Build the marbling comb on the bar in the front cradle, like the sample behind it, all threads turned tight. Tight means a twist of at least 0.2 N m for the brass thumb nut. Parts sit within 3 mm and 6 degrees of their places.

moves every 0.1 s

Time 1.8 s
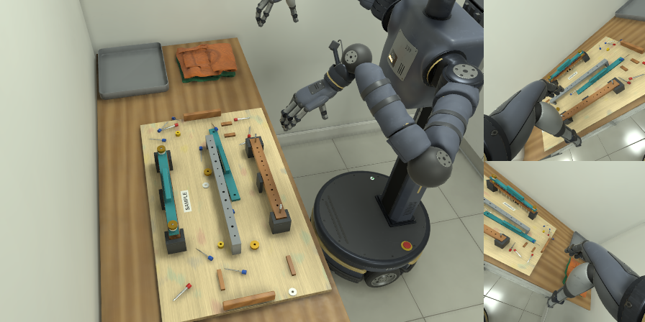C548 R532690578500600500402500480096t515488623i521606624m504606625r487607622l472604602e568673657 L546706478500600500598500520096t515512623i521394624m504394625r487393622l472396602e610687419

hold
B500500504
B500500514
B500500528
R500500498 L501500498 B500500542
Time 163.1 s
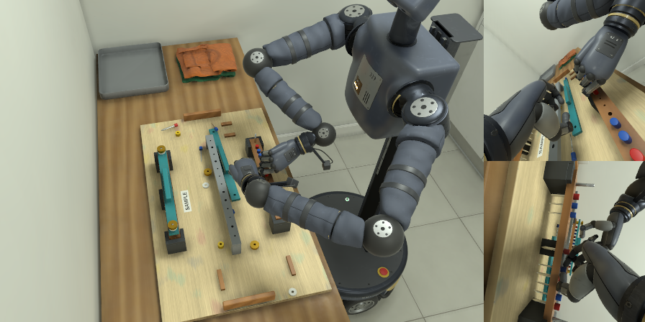C548 R519763487428557538449493414007t518531607i518560608m506545563r490543556l478542550e515708545 L507757465489593534523536410009t517470607i518436608m506457574r490460566l479460559e582711388

Rt500497500m500499506l500499503
Rm500500506r500498507l501498506
Rm500500506r500500504l500499502
Rm500500505r500500504l501498503
Rt500501500m500500502r500500502l501499503
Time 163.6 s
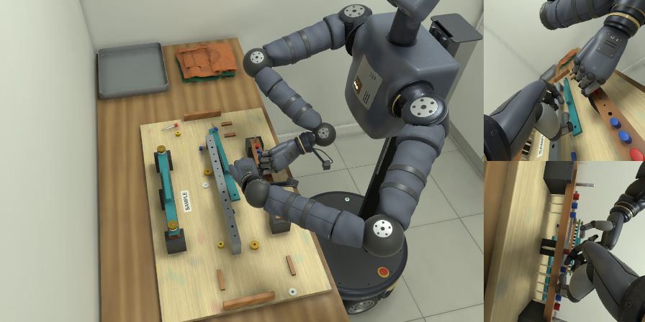C548 R519763487428557538449493414011t517528606i518564608m506544572r490541563l478539556e515708545 L507757465489593534523536410009t517470607i518436608m506457574r490460566l479460559e582711388

Rm500500502r500500502l501500504
R500499501t500499500r500500502l500500502 L500500499500499500500
R500495501t500499500 L499500495500498498500
R498490501499501500500t500501500m500500501r500499501 L498500489499495495500
R490485508494504498500t500501500 L494500476498489490500
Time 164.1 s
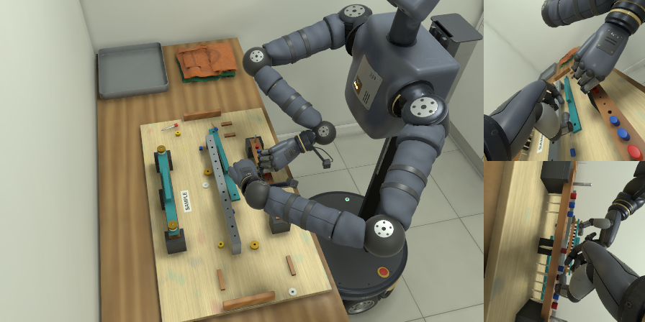C548 R518761487428557538449493415011t517528607i518564608m506544574r490541566l478539559e515707546 L506757463491594534528535410009t517470607i518436608m506457574r490460566l479460559e583710387

R481483517489507496500 L492501463497485485500
R472488525483511494500e491494546 L490502457497482482500
R465495530479514493500e494497555 L489501456497481481500
R463500533478515493500e499501559 L490501456496481481500
R463502533478515493500e504503559 L490501455496482481500
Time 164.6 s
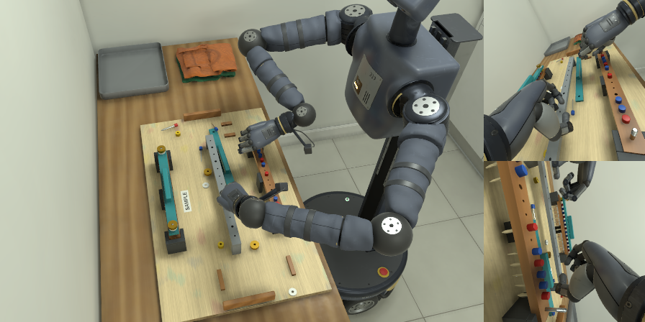C548 R505757498441574532433477430010t517529607i518564608m506543574r490540566l478539559e511705570 L503757443509595530560518422009t517470607i518436608m506457574r490460566l479460559e584704385

R464503533478515493500e508503558 L490502455497482481500
R463503533478514492500e513502555 L490502457497482482500
R463504533478514492500e516501552 L493501467497486486500
R463505534478515493500e518501547 L496501480498491491500
R464505534479515493500e519501542 L498500491
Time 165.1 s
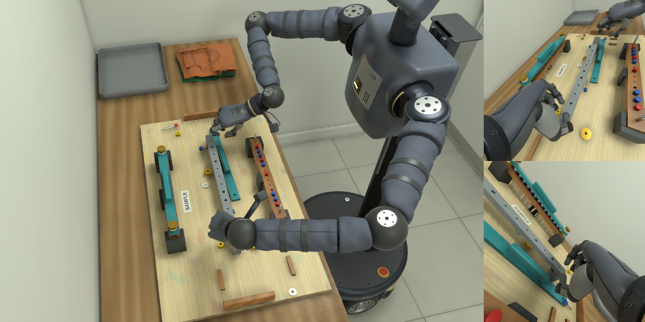C548 R484760516461592510412466467010t517529607i518564608m506543574r490540566l478539559e518706599 L499758421530590531583492445009t517470607i518436608m506457574r490460566l479460559e581700386

R464504534478515493500e520501538 L500500497499499499500
R464505534478515493500e519499533
R464506534478514492500
R464506534478514492500
R464507534478515493500
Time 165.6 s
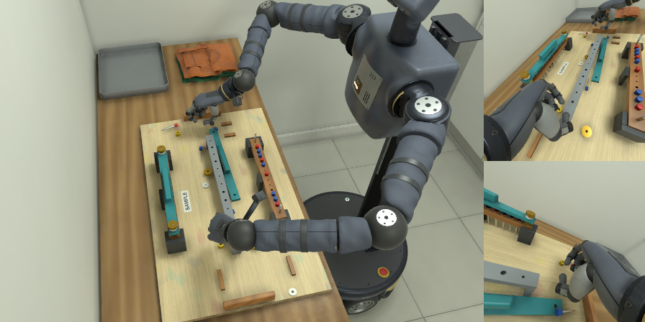C548 R467762532473595483404473502010t517529607i518564608m506543574r490540566l478539559e528706616 L499758421531590531583490446009t517470607i518436608m506457574r490460566l479460559e581700386

R465508534478515493500
R465510533478515493500e510501511
R466512533479514493500e506499507
R469514530481513493500e504503503
R480517520488509496500e502508499
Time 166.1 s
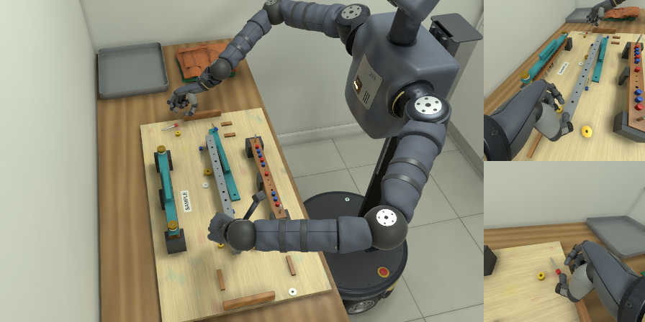C548 R447768550478584451407497537010t517529607i518564608m506543574r490540566l478539559e533707622 L499758421530590531583490445009t517470607i518436608m506457574r490460566l479460559e581700386

R491518508494504499500
R498515502 L500500500
R500509500500501500500
hold
hold
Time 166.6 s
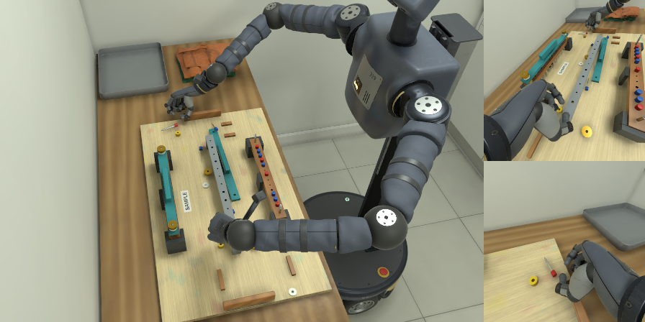C548 R444774551476582447409500541010t518529607i518564608m506543574r490540566l478539559e533710620 L499758421530590531583490445009t517470607i518436608m506457574r490460566l479460559e580700386

hold
hold
hold
R493505492501497500500
R486509483501494500500
R483509480500495500500
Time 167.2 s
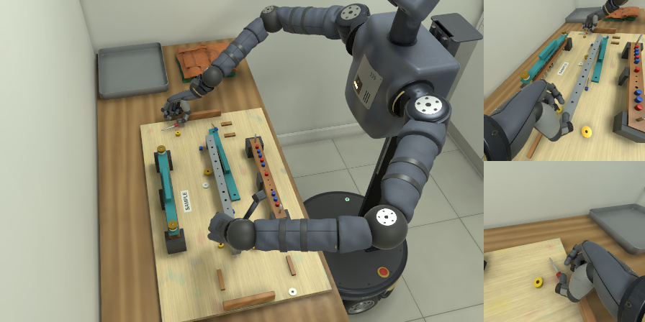C548 R441777547479582447407500536010t518529606i518564608m506543574r490540566l478539559e530711617 L499758421530590531583490445009t517470607i518436608m506457574r490460566l479460559e580700386

R486508484
R492509490500499500500
R497510496
hold
Ri500501500
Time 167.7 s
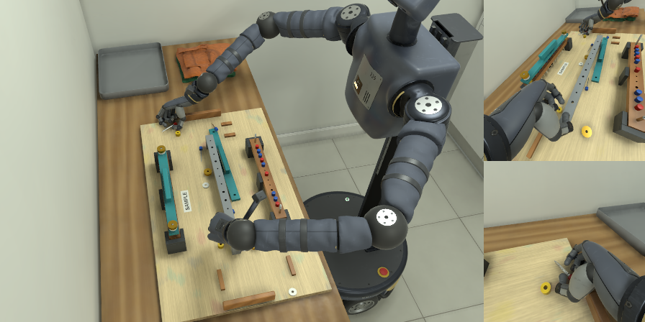C548 R437780543480582446406500535010t518529606i518564608m506543574r490540566l478539559e527714611 L499758421530590531583491445009t517470607i518436608m506457574r490460566l479460559e580700386

hold
hold
hold
hold
Rt499505500i500496500
hold
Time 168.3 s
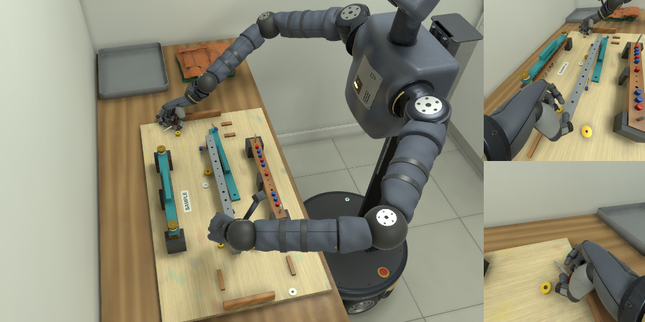C548 R438780543480582446406500535008t518531606i518563608m506544574r490540566l478539559e527714611 L499758421530590531583491445009t517470607i518436608m506457574r490460566l479460559e580700386

Rt500505500i501495500
Ri501495500
Ri501495500
Rt499502500i500495500
Rt499503500i500495500
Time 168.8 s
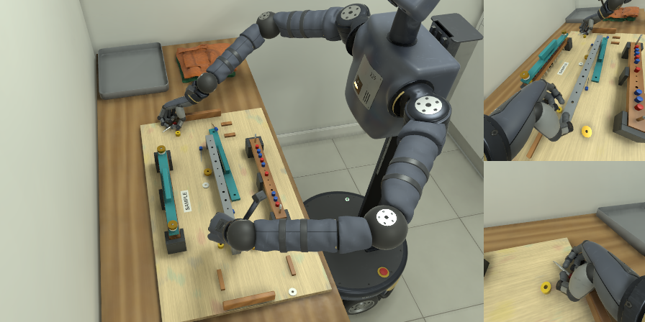C548 R438780543480582446406500535001t518534606i519556608m506544574r490540566l478539559e527714611 L499758421530590531583491445009t517470607i518436608m506457574r490460566l479460559e580700386

Rt499504500i500495500
Rt499500499i500499499
Rt500502498i501498498m500500499r500500499
Rt500504497i501496497m500500497r500500497l501501498
Rl501501497
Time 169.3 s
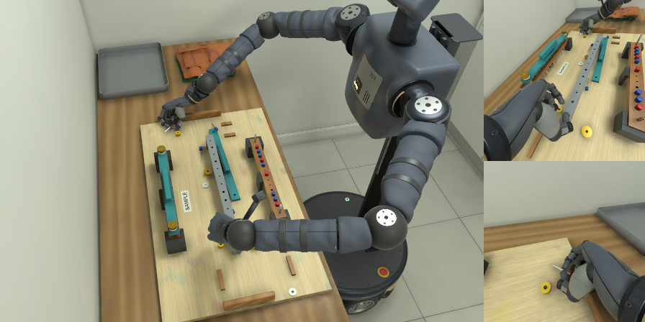C548 R437781543480582447406500535000t518535605i519553607m506544572r490540564l479539558e527714611 L499758421530590531583491445009t517470607i518436608m506457574r490460566l479460559e580700386

R500499500t500506498i501495498m500500497r500500497
R500495500i501495498m500500497r500500497l501500498
R500490500m500500497r500500497l500500498
R499486500t500503499i500497499m500500497r500500497l500500498
R500487500t501502500i500498499m500500497r500500497l500500498e499490504
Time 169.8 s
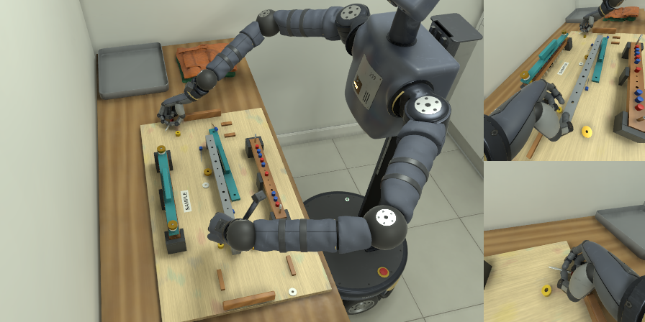C548 R437777543480582447406500535000t518536606i520553608m506544568r490540560l479540555e527712612 L499758421531590531583490445009t517470607i518436608m506457574r490460566l479460559e580700386

Rm500500497r500501498l500501498
R500498500m500500499l500501499
Rt500503499i500497499r500502500l500501500
hold
hold
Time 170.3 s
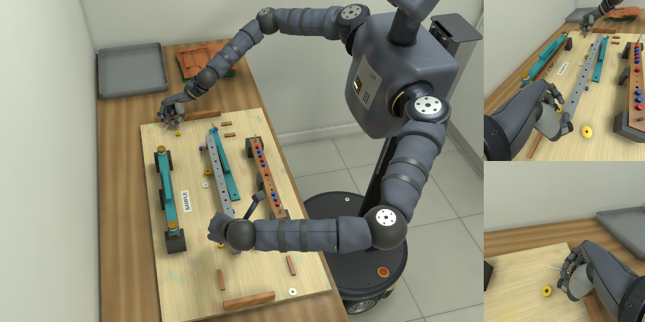C548 R437775543480582447406500535000t518537606i519553608m507544566r490542559l478541553e527711612 L499758421531590531583490445009t517470607i518436608m506457574r490460566l479460559e580700386

R502495497502498500500
R506490494505496500500
R513484486511489499500
R520481478516483497500
R523481474518479496500i501496498m500500501
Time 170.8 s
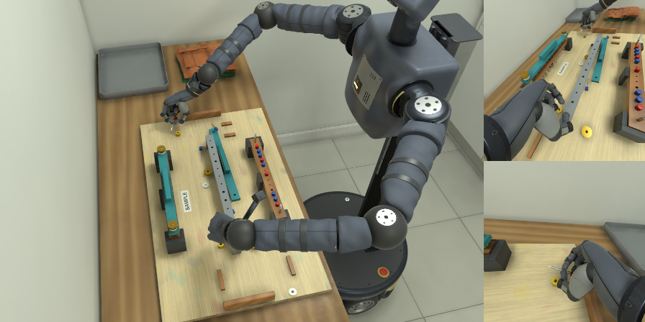C548 R444769537491591460401498517000t518537606i519553608m507544566r490542559l478541553e524705612 L499758421531590531583490445009t517470607i518436608m506457574r490460566l479460559e580700386

R524485474518478496500t500504498i501496497m500501500
R523488474517476496500i501495497m500500499r499500499l500500499
R523489475516475496500t500503499i500497498e489480486
R523489475514475496500e490481486
R522490476513475497500m500500501r500500501l501500501e490484484
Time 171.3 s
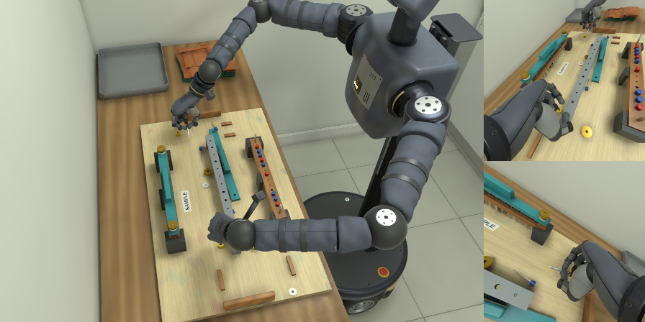C548 R458763524509599488404505472000t518536607i519552608m507544565r490542558l478541553e519695605 L499758421531590531583490445009t517470607i518436608m506457574r490460566l479460559e580700386

R522492477511474497500
R522492477510473496500
R522493478509473497500
R522493478508472497500
R522494478506472497500
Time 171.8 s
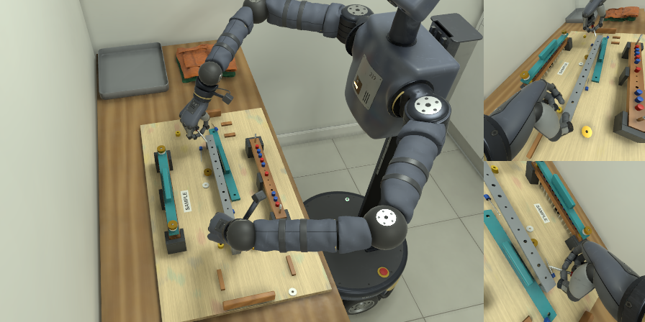C548 R469759514514598510426517435000t518536607i519552608m507544566r490542559l479541554e514690596 L499758421531590531583490445009t517470607i518436608m506457574r490460566l479460559e580700386

R521494478504472498500
R521495480503471498500e495498485
R521494480502471498500e495499484
R521494481501471499500e496501486
R522495482500471499500e497504488
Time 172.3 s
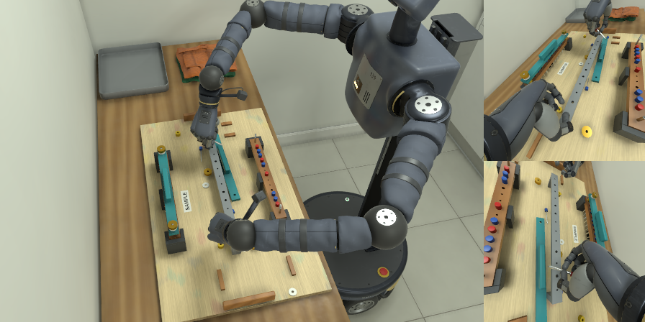C548 R481756503507597522475523406000t518536607i519552608m507544566r490542559l479541554e512690588 L499758421531590531583490445009t517470607i518436608m506457574r490460566l479460559e580699386

R521495482499471499500e497504487
R520495482497472500500
R520494483496472500500
R520494483495472500500
R520495484493472500500
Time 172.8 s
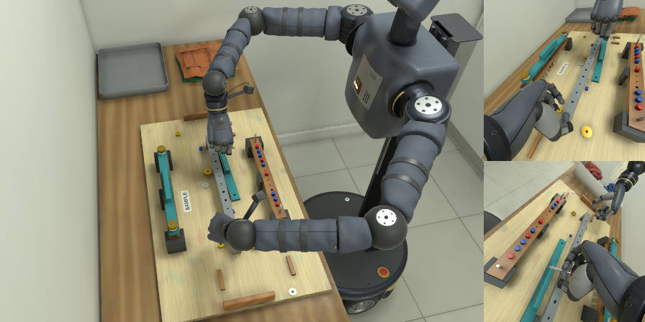C548 R492753493497599517526517405000t518536607i519552608m507544566r490542559l479541554e511693582 L499758421530590531583490445009t517470607i518436608m506457574r490460566l479460559e580700386

R520495484492472501500
R519495485491472501500t501504498i501496497e499507490 L500500500
R518495485490473501500t501503498i501497498
R518496485489474501500t501504498i501496498m500500499r500500499
R518497486488474502500i501496497l500500499
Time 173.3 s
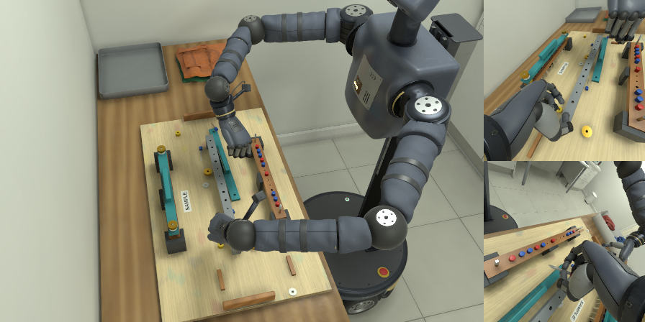C548 R502750484491599495569502428000t518536607i519552608m507544566r490542559l479541554e511698577 L499758421530590531583490445009t517470607i518436608m506457574r490460566l479460559e580700386

R518496487487474502500t501505498i501495497m500501498r500501498l500501498
R518496487487475502500t501506497i501494496m500501498r500501498
R517498487486476502500t501507497r500501498
R516498486484476501500m500500498l500500499e502513490
R516499487483476501500e503513492
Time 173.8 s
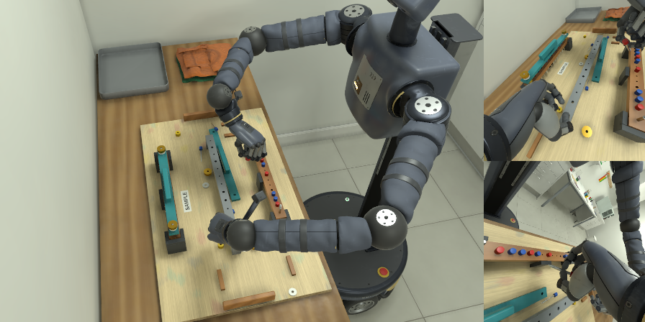C548 R510749477496595468592492463000t519537607i519552608m507545564r490543557l478542552e512706572 L499758421530590531583490445009t517470607i518436608m506457574r490460566l479460559e580700386

R516499487482477502500
R516500487482478502500t501506497
R515500487481479502500t500504498i500496498
R515501487480479502500t500503498i500497498m500500501
R515503487480480502500m500500502r500499501l501500501
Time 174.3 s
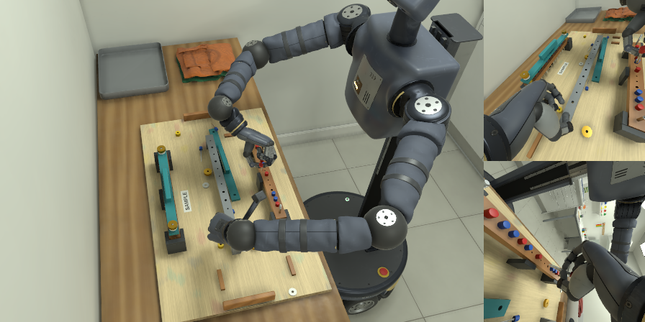C548 R520748468514576436599490511000t519537607i519552608m507545563r490543556l478542551e514715566 L499758421530590531583490445009t517470607i518436608m506457574r490460566l479460559e580700386

R515504486479481502500m500499503r500499502l501499502
R514505487479482501500e507515486
R512510489481485501500e507514487
R509514491485488501500
R505512495491493500500
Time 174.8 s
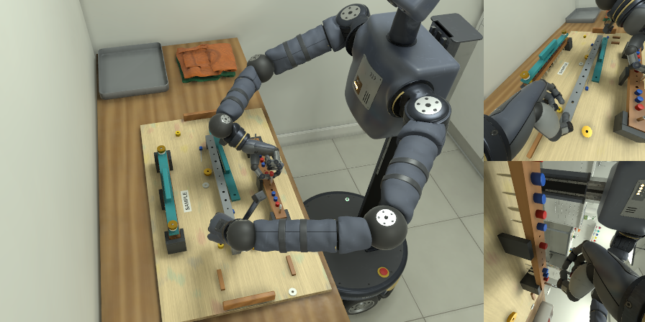C548 R527752461533553422592500539000t518536607i519552608m507544565r490542558l479541553e518724559 L499758421530590531583490445009t517470607i518436608m506457574r490460566l479460559e580700386

R502508499497498500500
hold
R500501500m500500501r500500501l500500501
hold
hold
hold
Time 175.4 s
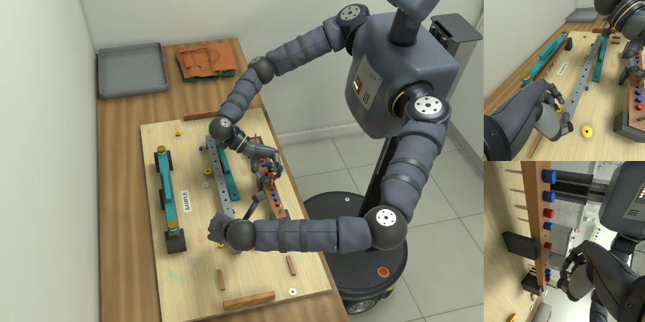C548 R528754461534552421592500540000t518536607i519552608m507544566r490542559l478541554e519725558 L499758421530590531583490445009t517470607i518436608m506457574r490460566l479460559e580700386

R501500499499500501500
R501501497498500501500
R501502498
R500503499
R500503500
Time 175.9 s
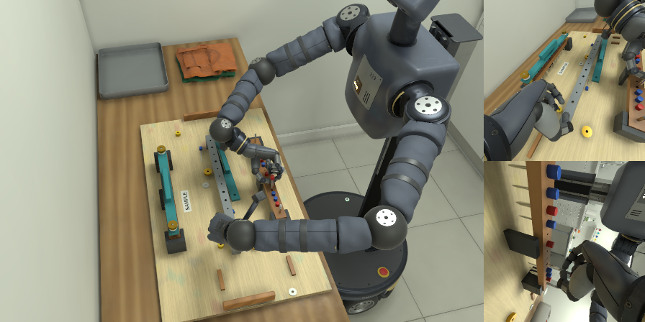C548 R528755460533551420592502539000t518536607i519552608m507544566r490542559l478541554e520726558 L499758421530590531583490445009t517470607i518436608m506457574r490460566l479460559e580700386

R500503501
R500503501
R500503500
hold
hold
hold
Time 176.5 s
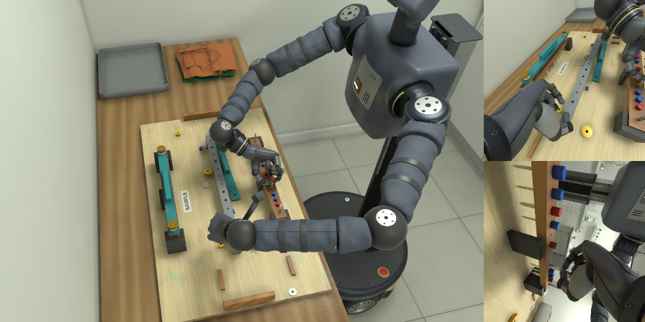C548 R528756460533551420592502540000t518536607i519552608m507544566r490542559l478541554e520726558 L499758421530590531583490445009t517470607i518436608m506457574r490460566l479460559e580700386

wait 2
R500505501
R500511501
R500513500
R501511500
R500509500
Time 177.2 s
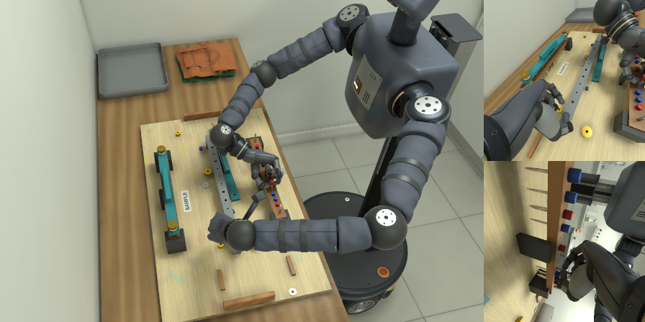C548 R528761460533551420592502540000t518536607i519552608m507544566r490542559l478541554e521728557 L499758421530590531583490445009t517470607i518436608m506457574r490460566l479460559e580700386

R500507500
R500504500
hold
hold
Rt500502499i500498498
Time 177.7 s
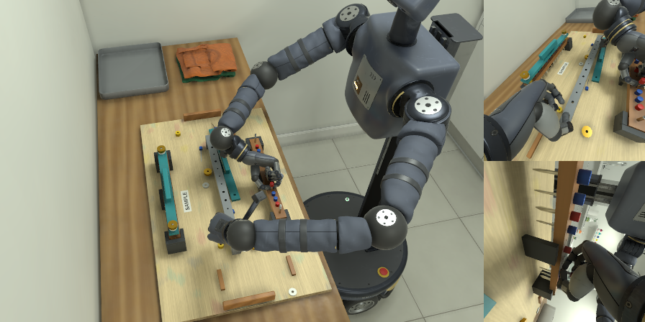C548 R528763460533551420592502540000t518537606i519552608m507544566r490542559l478541554e522729557 L499758421530590531583490445009t517470607i518436608m506457574r490460566l479460559e580700386

Rt500501500i500499500
Rt500499500i500501500
Rt500497500i500502500
Rt500496501i499504500
Rt500492500i499510500m500500502r500499502l500500501
